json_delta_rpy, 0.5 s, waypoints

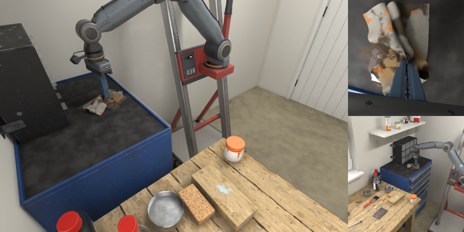R 33 -689 154, 1 -1 -100, -98 -17 -1, 3. Camera 812 -882 593, -64 47 -61, 61 80 -3

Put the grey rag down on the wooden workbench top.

{"arm": {"position": {"x": -32.5, "y": 21.5, "z": -2.2}, "rotation": {"roll": 0.0, "pitch": 0.3, "yaw": 0.1}, "grip": 0.00}}
